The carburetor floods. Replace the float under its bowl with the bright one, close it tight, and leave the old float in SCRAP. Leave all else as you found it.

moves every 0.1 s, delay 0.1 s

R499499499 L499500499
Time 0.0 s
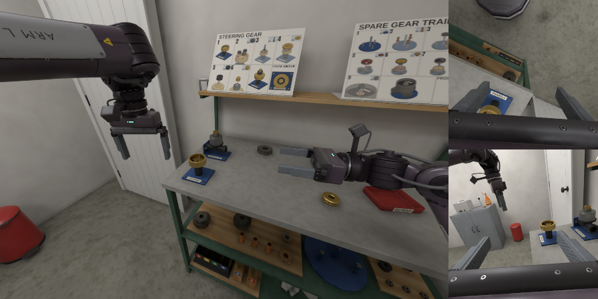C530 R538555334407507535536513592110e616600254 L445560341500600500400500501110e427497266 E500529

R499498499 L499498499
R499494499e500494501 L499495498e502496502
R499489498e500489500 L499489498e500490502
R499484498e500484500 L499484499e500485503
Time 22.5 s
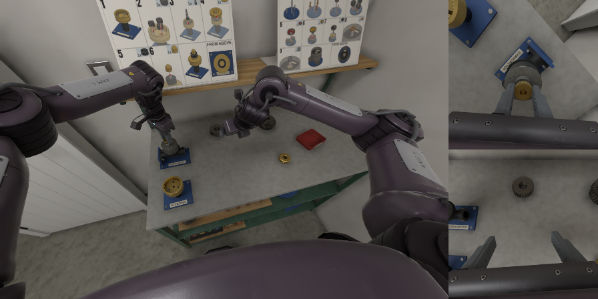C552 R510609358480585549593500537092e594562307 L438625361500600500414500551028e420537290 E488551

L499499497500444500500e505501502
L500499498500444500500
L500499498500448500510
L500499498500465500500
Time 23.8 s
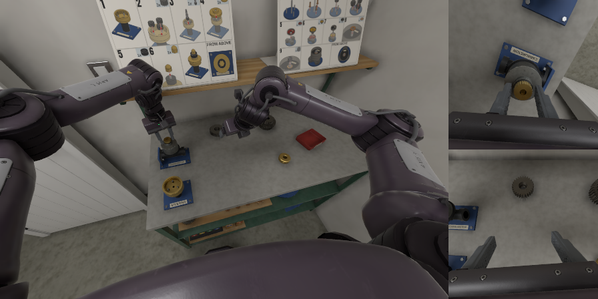C552 R510609358480585549593500537092e594562307 L438625361500600500412500452038e419540291 E488551

L500499497500554500500
L500499498500555500500
L500500498500555500500e509490501
L499499498500555500500
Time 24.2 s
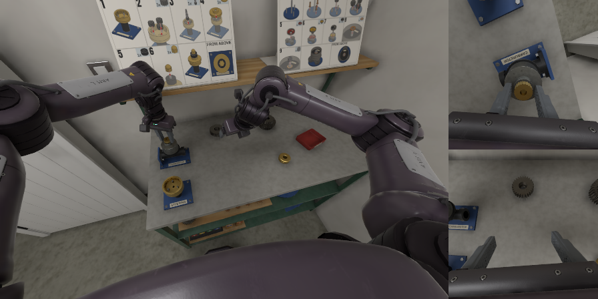C552 R510609358480585549593500537092e594562307 L438625361500600500405500531038e420536290 E488551

L499499498500555500500
L500499498500555500500e505501502
L500499498500555500500e503507503
L499500498500551500478
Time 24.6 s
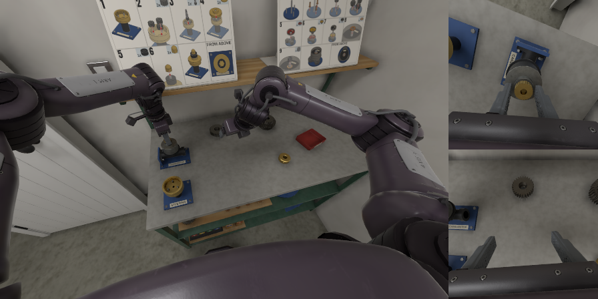C552 R510609358480585549593500537092e594562307 L438625361500600500460500592038e421532290 E488551

L499500498500535500500
Le503504502
L500499498500483500500
L499499498500457500500
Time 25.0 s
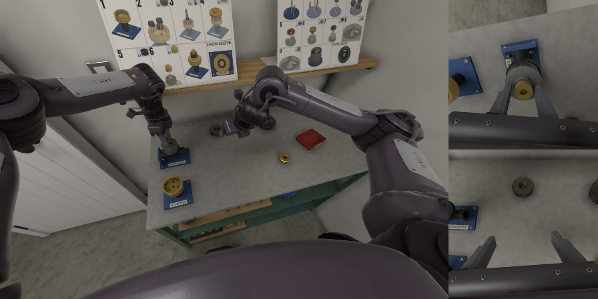C552 R510609358480585549593500537092e594562307 L438625361500600500489500599030e421533290 E488551

L499499498500446500500
L499499497500445500500
L499499497500445500500e503509503
L499499497500445500500e504503502
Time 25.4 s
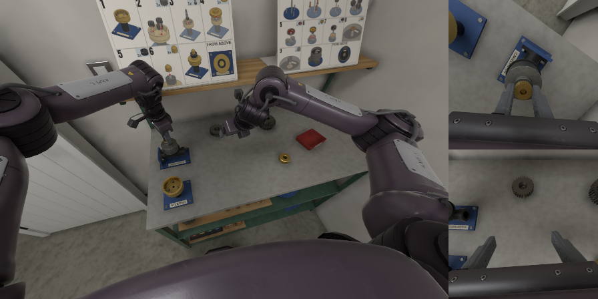C552 R510609358480585549593500537092e594562307 L438625361500600500426500567029e419537290 E488551

R500499498 L499499497500445500500e505502502
L499499497500445500500e505501502
L499499497500445500500
L500499497500448500510e506503503
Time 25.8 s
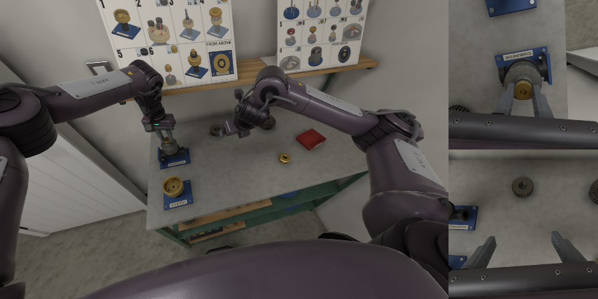C552 R510609358480585549593500537092e594562307 L438625361500600500402500480029e419538290 E488551

L500499497500464500509
L500500497500487500500
L500500497500518500500
L500500497500543500500
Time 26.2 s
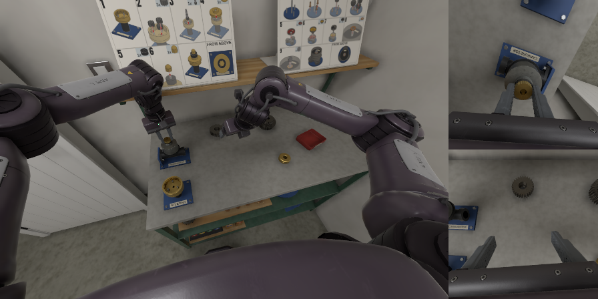C552 R510609358480585549593500537092e594562307 L438625361500600500411500454031e419538290 E488551

L500499498500553500500e509490501
L500499498500555500500
L500499499500555500500
L500499498500555500500e506497501
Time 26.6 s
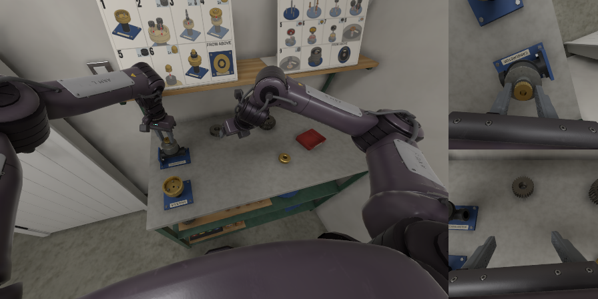C552 R510609358480585549593500537092e594562307 L438625361500600500405500531038e421534290 E488551

L499499498500555500500e503502501
L499499499500555500500e503503501
L499500498500555500500e504503502
L500499498500552500478
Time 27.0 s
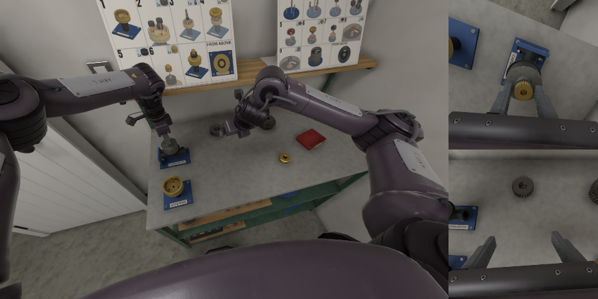C552 R510609358480585549593500537092e594562307 L438625361500600500459500591038e421532290 E488551

L499499498500535500500e504502502
hold
L500500498500483500500
L500499499500457500500
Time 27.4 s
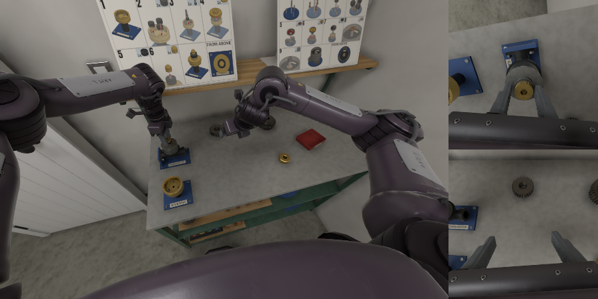C552 R510609358480585549593500537092e594562307 L438625361500600500496500600031e421532290 E488551

L499499498500446500500
L499499498500445500500
L499499497501445500500e502508503
L499499497501445500500e503503502
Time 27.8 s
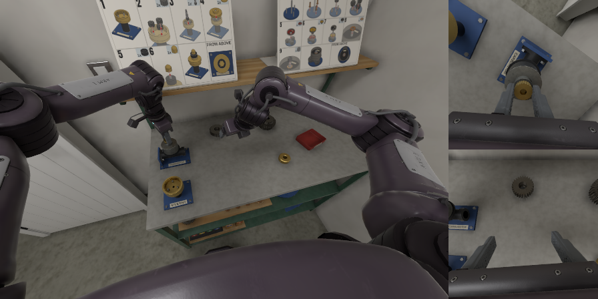C552 R510609358480585549593500537092e594562307 L438625361500600500426500567029e420537290 E488551

L499499497500445500500e503502501
L499499497500445500500e505501502
L500499497500445500500
L500499497500448500510
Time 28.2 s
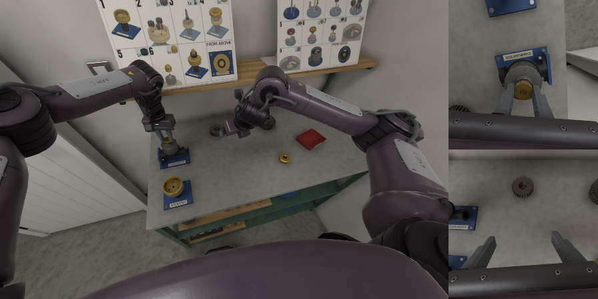C552 R510609358480585549593500537092e594562307 L438625361500600500400500491029e419537290 E488551

L500500497500464500509
L500500497500487500500
L500500497500517500500e507496502
L500500498500543500500
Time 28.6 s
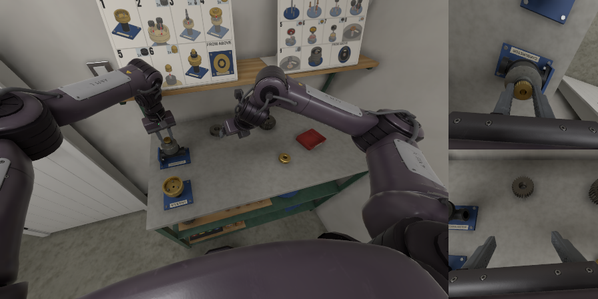C552 R510609358480585549593500537092e594562307 L438625361500600500411500454038e419540290 E488551

L499498499501554500500
L500499498500555500500
L499500498500555500500e509490501
L500499498500555500500
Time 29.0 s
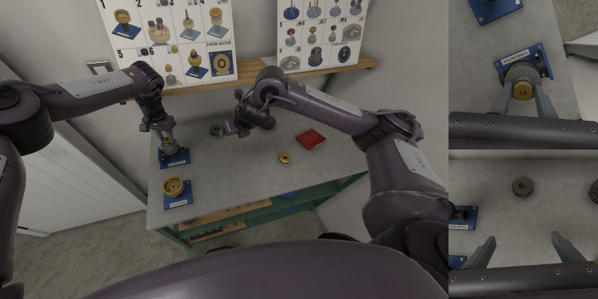C552 R510609358480585549593500537092e594562307 L438625361500600500405500531038e420536290 E488551

L500499498500555500500e507495501
L500499498500555500500e504503502
L499499498500555500500e503505502
L499500498500552500478
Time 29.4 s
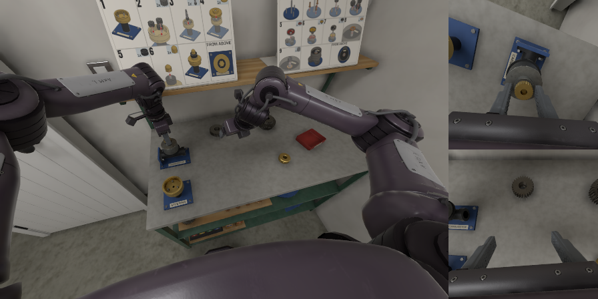C552 R510609358480585549593500537092e594562307 L438624361500600500460500592038e421532290 E488551

L499499498500535500500
Le503503502
L501500498500483500500
L500500498500457500500
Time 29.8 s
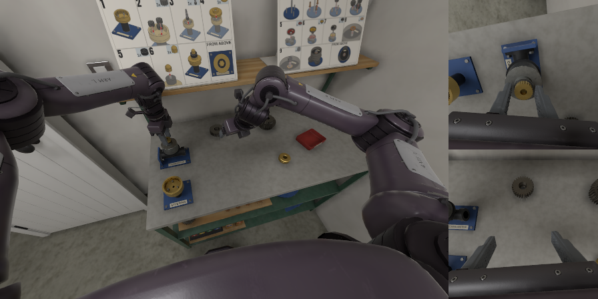C552 R510609358480585549593500537092e594562307 L438624361500600500496500600037e421532289 E488551

L499500498500446500500
L499499497500445500500
L499499497500445500500e502507502
L499499497500445500500e504504502
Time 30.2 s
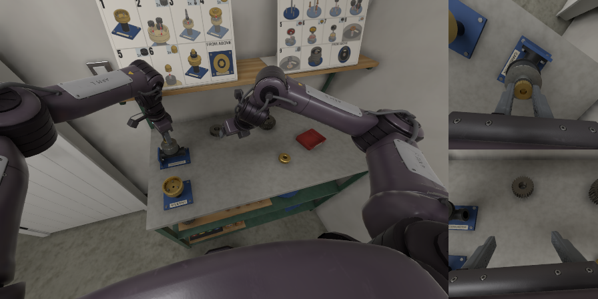C552 R510609358480585549593500537092e594562307 L438624361500600500426500568028e420537290 E488551

L499499497500445500500e505502502
L499499497500445500500e505502502
L499499497500445500500e504504502
L499499497500448500510e504504502
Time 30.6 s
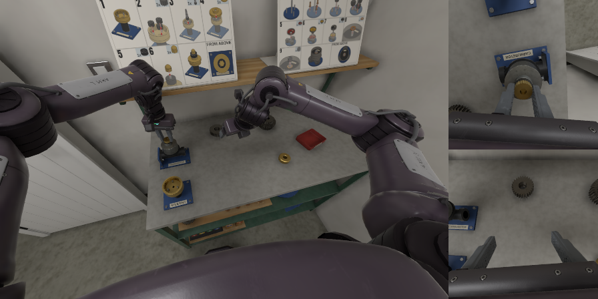C552 R510609358480585549593500537092e594562307 L438624361500600500400500491028e420537290 E488551

L500499497500464500500
L500500497500483500500
L500499497500494500500
hold
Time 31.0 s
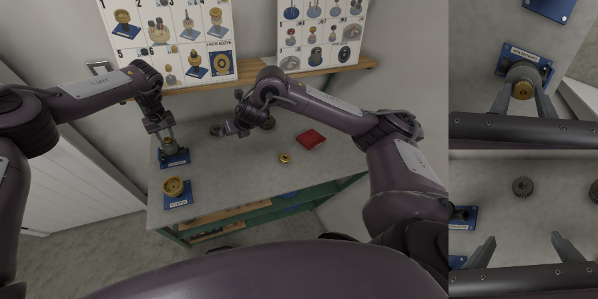C552 R510609358480585549593500537092e594562307 L438624361500600500414500448038e419538290 E488551

hold
hold
L499500498
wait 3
L500499498500523500500
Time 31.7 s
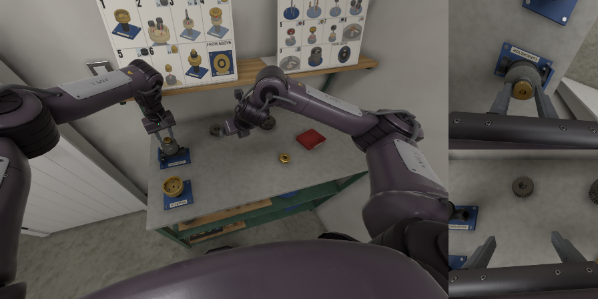C552 R510609358480585549593500537092e594562307 L438624361500600500415500448038e419538290 E488551

L500499498500547500500e508491501
L500499498501555500500
L500499498500555500500
L500499498500555500500
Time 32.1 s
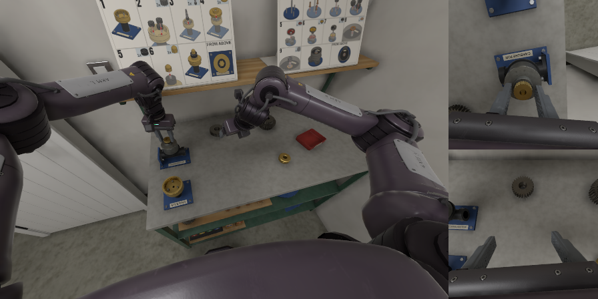C552 R510609358480585549593500537092e594562307 L438624361500600500401500511038e420535290 E488551

L500499499500555500500
L499500498500555500500e505500502
L500499498500555500500e502505502
L499500498500555500500e502506502
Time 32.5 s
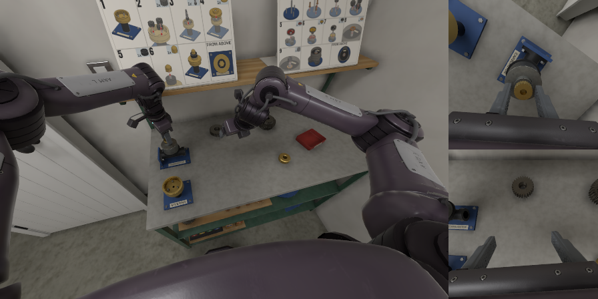C552 R510609358480585549593500537092e594562307 L438625361500600500442500581038e421532289 E488551

L499500498500552500478
L500499498500535500500e504503502
hold
L499500498500482500500
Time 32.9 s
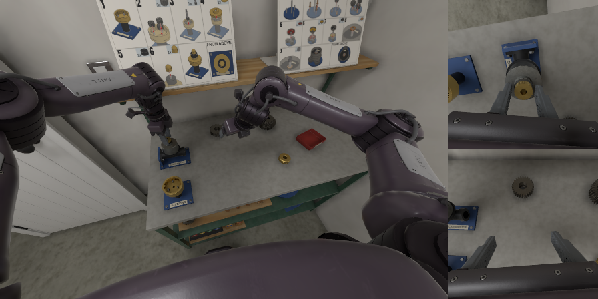C552 R510609358480585549593500537092e594562307 L438624361500600500500500600031e421532290 E488551

L499500498500457500500
L499500498500447500500
L499500498500445500500e500512502
L499500497500445500500e502507502
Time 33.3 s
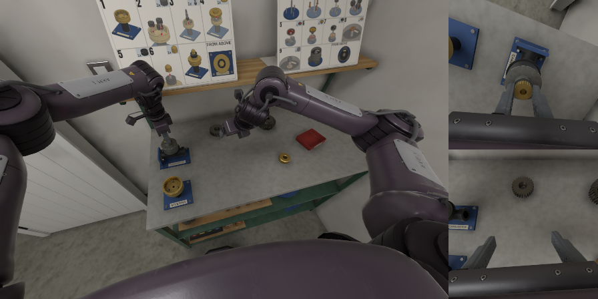C552 R510609358480585549593500537092e594562307 L438624361500600500442500581028e420536290 E488551

L499500497500445500500e503505502
L499500497500445500500e504503502
L499500497500445500500e505501502
L499500497500445500500
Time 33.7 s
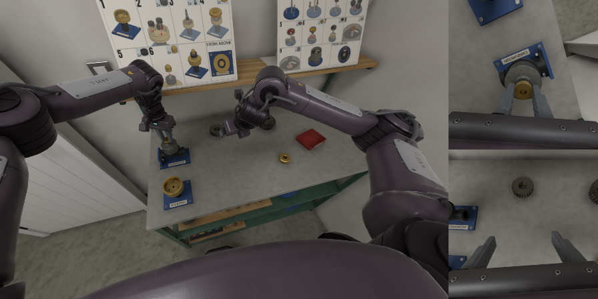C552 R510609358480585549593500537092e594562307 L438624361500600500401500512028e419537290 E488551

L500500497500448500510
L500500497500464500500
L500500497500487500500e505501502
L500500497500517500500e508490501
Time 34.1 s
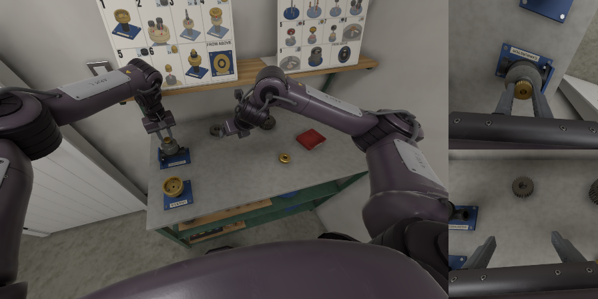C552 R510609358480585549593500537092e594562307 L438624361500600500413500451028e419540290 E488551

L500499498500543500500
L500498499500554500500
L500499498500555500500
L500500498500555500500
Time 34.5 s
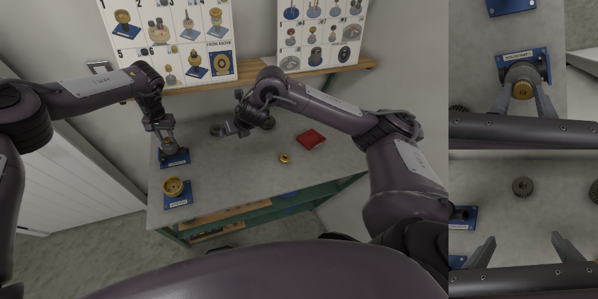C552 R510609358480585549593500537092e594562307 L438624361500600500401500511038e420535290 E488551

L499499498501555500500
L500499498500555500500e504500501
L499499498500555500500
L500500498500555500500e504505503
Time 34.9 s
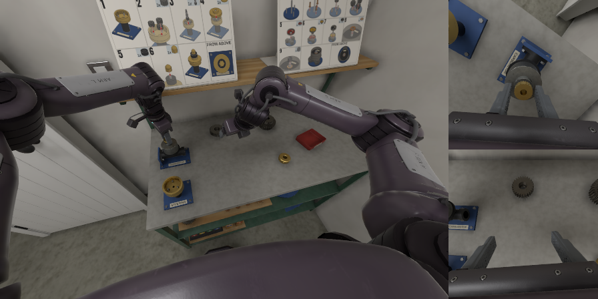C552 R510609358480585549593500537092e594562307 L438624361500600500441500581038e421532289 E488551

L499499499500552500478
L499500498500535500500
hold
L500499498500483500500
